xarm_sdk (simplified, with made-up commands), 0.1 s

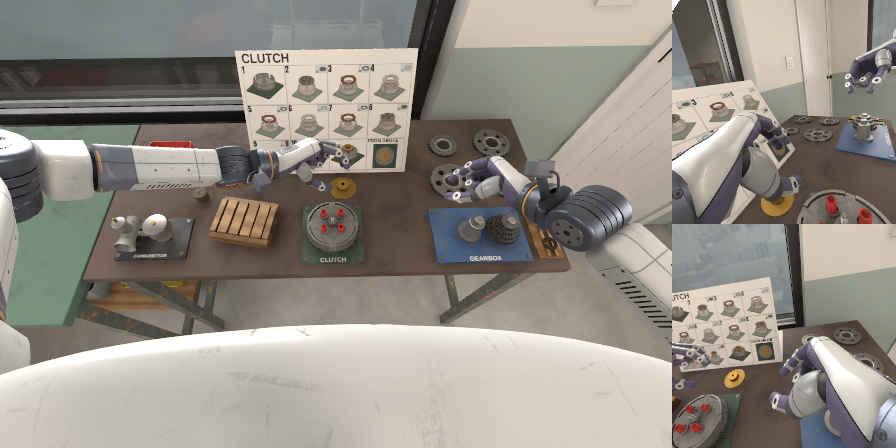R 454 -238 202, 22 67 -71, 95 -31 0, 14, tips 15 26 124, 15 68 126, 6 43 74, -10 40 66, -21 39 59. L 537 -10 139, -8 -69 -72, -66 58 -48, 46, tips 15 -16 124, 24 -77 125, 6 -77 125, -10 -40 66, -21 -39 59. Base. Head -1 62. Camera 115 -1 692, 47 -1 -88, -2 -100 0
right.set_servo_cartesian([454.4, -238.4, 202.1, 180.0, -44.8, 71.9])
right.set_gripper_position(128)
right.move_thumb(14.8, 26.3, 124.3)
right.move_index(14.8, 68.2, 125.7)
right.move_middle(5.9, 43.2, 73.7)
right.move_ring(-10.1, 40.2, 65.8)
right.move_little(-21.2, 38.9, 59.3)
left.set_servo_cartesian([536.6, -10.1, 138.8, -145.9, -30.2, -150.2])
left.set_gripper_position(407)
left.move_thumb(15.0, -16.3, 124.3)
left.move_index(23.7, -77.3, 125.3)
left.move_middle(6.2, -77.2, 125.2)
left.move_ring(-10.0, -40.2, 66.5)
left.move_little(-21.4, -39.3, 59.1)
base.move(0.0, 0.0, 0.0)
head.move(-1.4, 61.8)

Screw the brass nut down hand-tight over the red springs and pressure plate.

right.set_servo_cartesian([454.5, -238.5, 202.0, 180.0, -44.8, 71.9])
right.set_gripper_position(122)
right.move_thumb(14.9, 26.0, 124.3)
right.move_index(14.7, 68.2, 125.7)
right.move_middle(5.8, 43.4, 74.1)
right.move_ring(-10.2, 40.2, 65.4)
right.move_little(-20.9, 38.9, 59.3)
left.set_servo_cartesian([550.7, -15.5, 124.5, -154.4, -23.9, -142.2])
left.set_gripper_position(409)
left.move_thumb(15.1, -15.7, 124.3)
left.move_index(23.7, -77.4, 125.0)
left.move_middle(6.2, -76.6, 125.2)
left.move_ring(-9.9, -40.3, 66.2)
left.move_little(-21.1, -39.3, 59.1)
